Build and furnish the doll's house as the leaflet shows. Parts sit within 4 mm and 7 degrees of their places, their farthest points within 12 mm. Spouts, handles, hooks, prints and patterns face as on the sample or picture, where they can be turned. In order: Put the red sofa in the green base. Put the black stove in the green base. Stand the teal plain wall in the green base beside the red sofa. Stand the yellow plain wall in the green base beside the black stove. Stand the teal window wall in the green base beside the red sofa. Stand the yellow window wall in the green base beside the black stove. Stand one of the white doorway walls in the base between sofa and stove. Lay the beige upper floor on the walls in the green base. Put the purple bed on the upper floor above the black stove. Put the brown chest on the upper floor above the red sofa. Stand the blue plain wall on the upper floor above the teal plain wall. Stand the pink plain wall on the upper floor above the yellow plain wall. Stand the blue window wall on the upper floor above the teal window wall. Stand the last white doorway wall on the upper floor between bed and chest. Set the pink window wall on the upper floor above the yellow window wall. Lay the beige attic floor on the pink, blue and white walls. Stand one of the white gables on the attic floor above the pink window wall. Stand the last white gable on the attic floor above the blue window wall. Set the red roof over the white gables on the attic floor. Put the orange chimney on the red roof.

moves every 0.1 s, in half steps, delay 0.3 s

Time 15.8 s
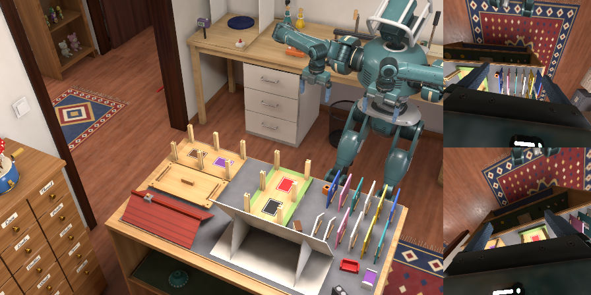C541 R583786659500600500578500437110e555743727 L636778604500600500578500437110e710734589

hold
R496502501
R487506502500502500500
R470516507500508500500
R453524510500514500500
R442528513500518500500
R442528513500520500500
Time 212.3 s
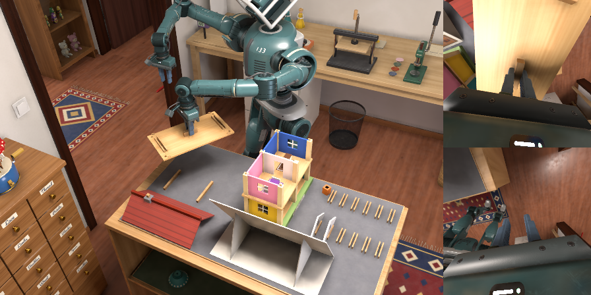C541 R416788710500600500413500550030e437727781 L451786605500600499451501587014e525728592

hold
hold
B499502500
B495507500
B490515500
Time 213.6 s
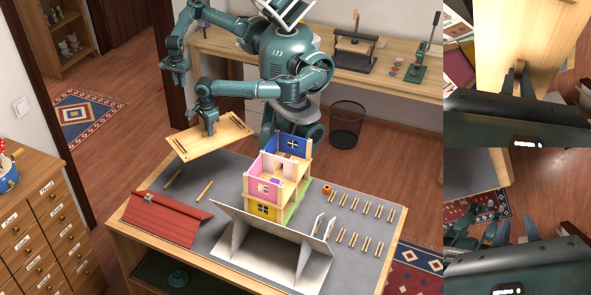C541 R434788700500600500413500550030e454727772 L471783596500600499450501587014e544726583

B496506500
L498498504 B498504507
B497510521
B493519537
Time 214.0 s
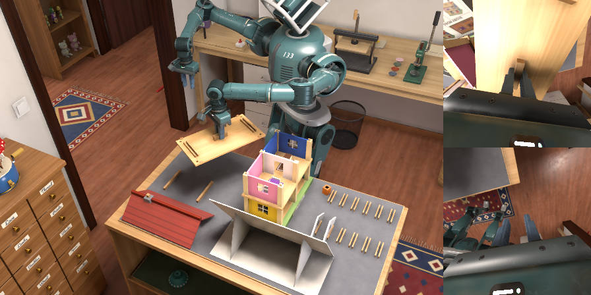C541 R443788695500600500413500550030e464727767 L481783591500600499450501587014e554726578

B491525550
B489528556
B489528555
L498498504500500500500 B490525548
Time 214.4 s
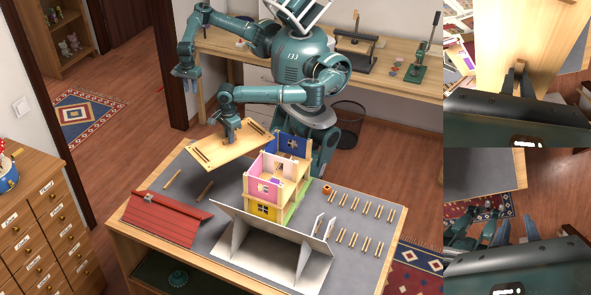C541 R448788682500600500410500543030e464727758 L493784581501600498444502583014e565726574

B493519536
B496510521
hold
hold
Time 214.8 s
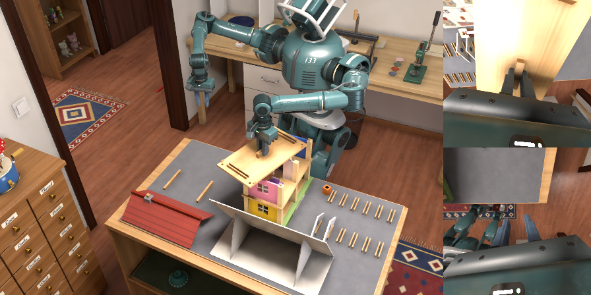C541 R462788655500600501404500528030e465727731 L523784563500600499431501573014e595726567

hold
hold
hold
hold
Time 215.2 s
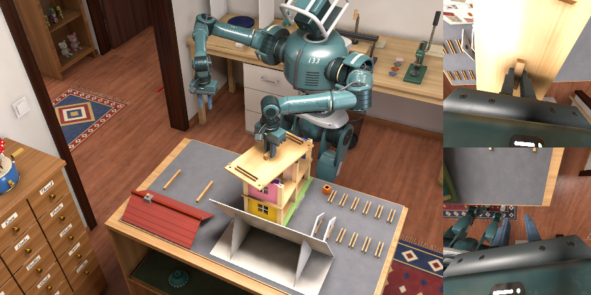C541 R464788652500600500403500526030e466727726 L526783561501600499430501571014e602726566

hold
L506498508500498500500
L516498518500494500500
L523496528500486500500
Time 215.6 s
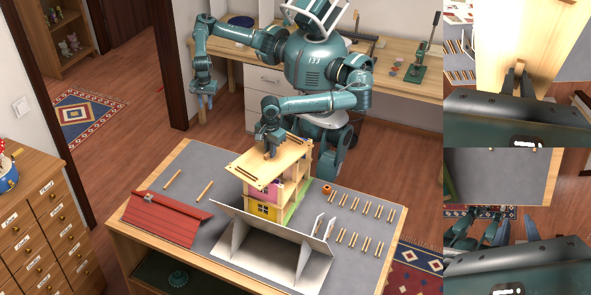C541 R464788651500600500403500526030e466727726 L527784561501600499430501571014e602726566

L528496534500480500500
L530498537500476500500
L531502535500474500500
L522510526500478500500
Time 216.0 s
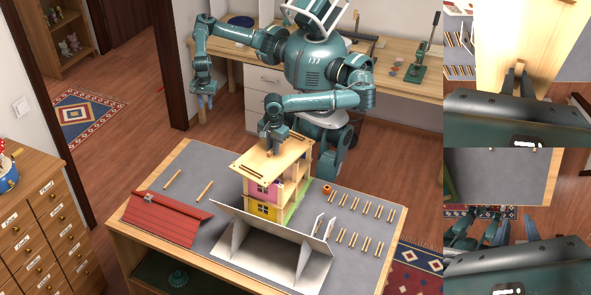C541 R464788651500600500403500526030e466727726 L530783565500600499424501566014e605725566

L512520516502486499500
L506524508502494499500
L502520503500498500500
L500510500
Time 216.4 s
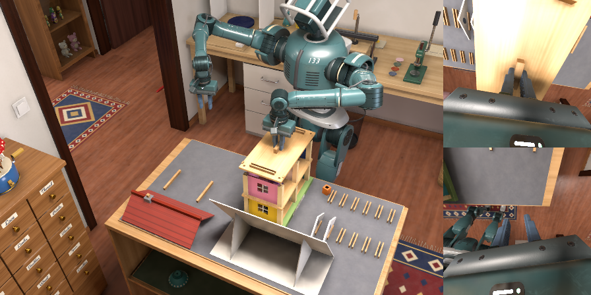C541 R464788651500600500403500526030e466727726 L536785572500600499414501552014e611724565

hold
hold
L500498500
hold
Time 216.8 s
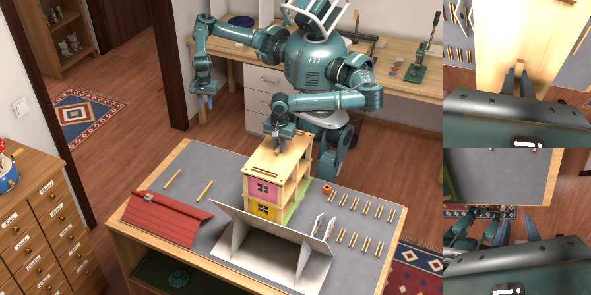C541 R464788651500600500403500526030e466727726 L536789573500600499413501550014e611725564

L500500500
L500504500
L500506500
L501508502
L501508502
L500508500
L500508500
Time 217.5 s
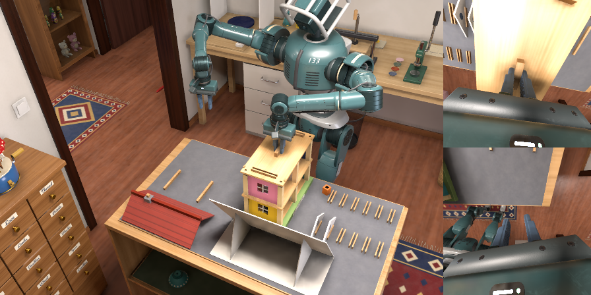C541 R464788651500600500403500526030e466727726 L536790572500600499413501550014e611726564

L500508500
L500508500
L500508500
hold
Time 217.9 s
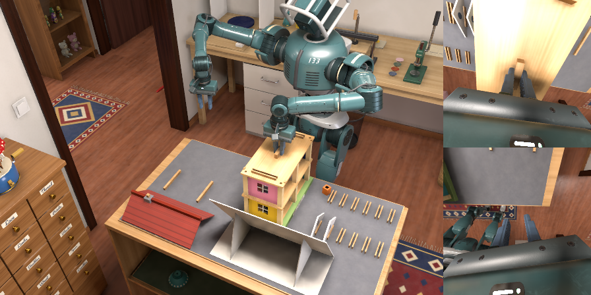C541 R464788651500600500403500526030e466727726 L536792573500600499413501550014e611727564

hold
L500498500
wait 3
L500500500500500500512
hold
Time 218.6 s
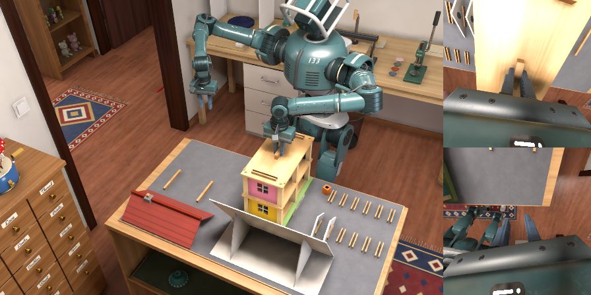C541 R464788651500600500403500526030e466727726 L536793573500600499413501550014e611727564

hold
hold
hold
L500492500
L500480500
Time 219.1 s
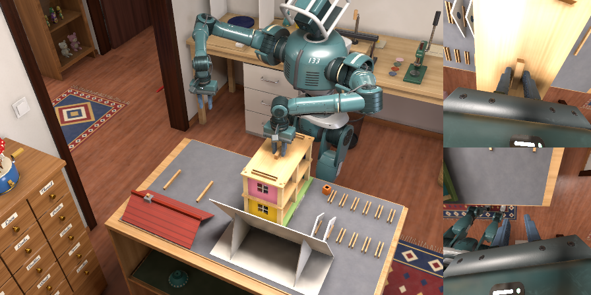C541 R464788651500600500403500526030e466727726 L536793573500600499413501550026e611727564

L503462498
L508448494
L524446472
L543456448
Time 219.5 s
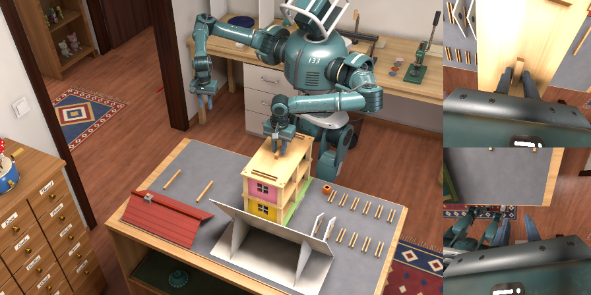C541 R464788651500600500403500526030e466727726 L536790572500600499413501550026e611726564

L557476430
L564496422
L563520423e556518495
L559542429500500500500
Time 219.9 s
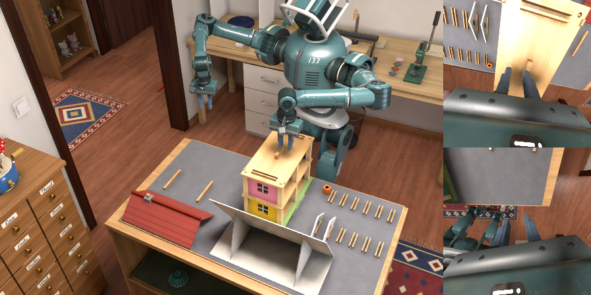C541 R464788652500600500403500526030e466727726 L543779564500600499413501550026e617724564

L552558436
L547572440
L542580446
L538584454
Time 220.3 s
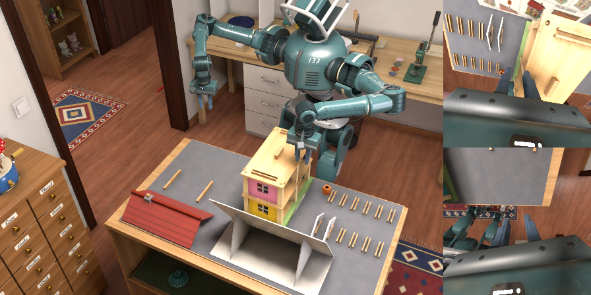C541 R464788652500600500403500526030e466727726 L556785548500600499413500550026e630728563

L533590461
L529594466
L521596474e496528495
L516598481
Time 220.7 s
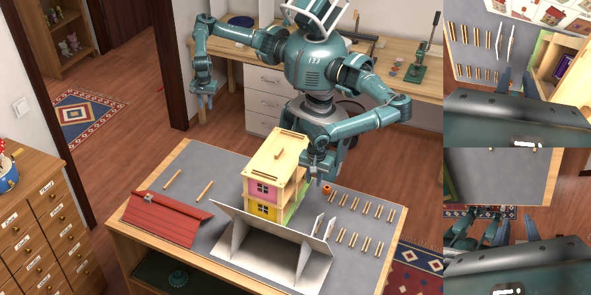C541 R464788651500600500403500526030e466727726 L566803537500600499414501550026e636737562

L509586488
L505572494
L500552497
L499534498
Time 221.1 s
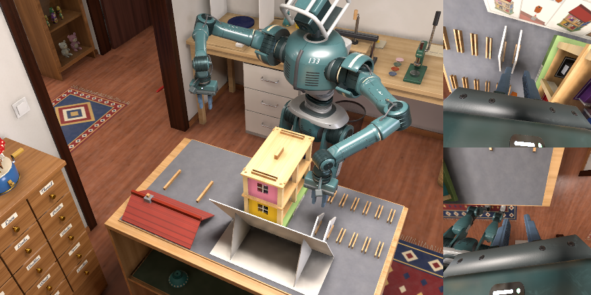C541 R464788651500600500403500526030e466727726 L570824532501600499414501550026e636744561

L500518500
hold
hold
L500500500
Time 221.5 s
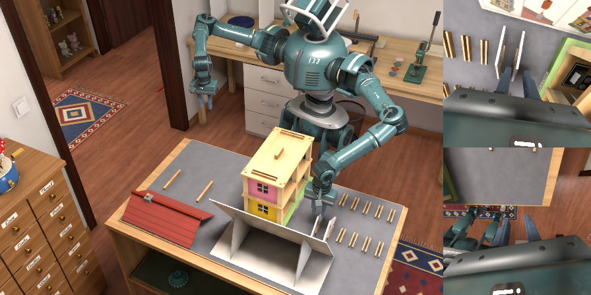C541 R464788651500600500403500526030e466727726 L570834532500600499414501551026e634749560

L500502500
L500512500
L500524500500498497500
L499540498
L497552500500500500500
